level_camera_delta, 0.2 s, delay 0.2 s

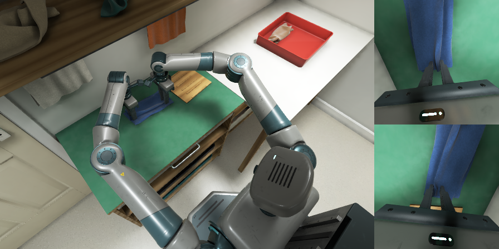R -118 884 698, 0 100 0, -67 0 74, 22. L -275 884 595, 0 100 0, 67 0 -74, 22. Base. Camera 903, 0 85 52, 100 0 0

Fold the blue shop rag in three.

R500500500501500500478 L500500500500500500490 B500500500
